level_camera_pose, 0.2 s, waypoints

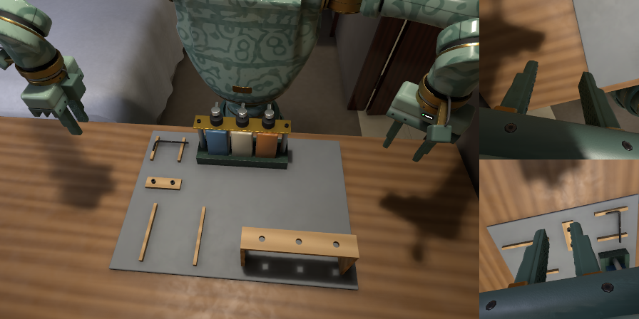R -331 458 417, -1 100 -1, 8 1 100, 25. L 302 465 353, 0 100 0, -82 0 57, 46. Base. Camera 695, -1 82 58, 100 1 0
R417615354499600499508501600025 L576616338500600500418500557046 B500500500

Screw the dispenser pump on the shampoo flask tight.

L577617337500600500418500557046
